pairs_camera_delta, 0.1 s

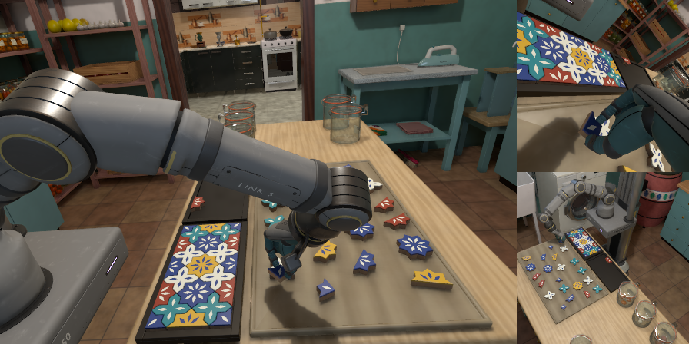R 41 166 530, 6 88 46, -59 -34 73, 9, tips 13 24 104, 14 54 105, 5 37 55. Base. Camera 1223, -8 -89 -44

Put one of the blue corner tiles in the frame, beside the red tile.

position x=-34 y=-23 z=+33 rotation rx=+0.5 ry=+5.4 rz=+2.7 grip=-9 thumb thumb_x=+0 thumb_y=+9 thumb_z=-2 index index_x=+1 index_y=-9 index_z=-3 middle middle_x=+0 middle_y=+0 middle_z=-2
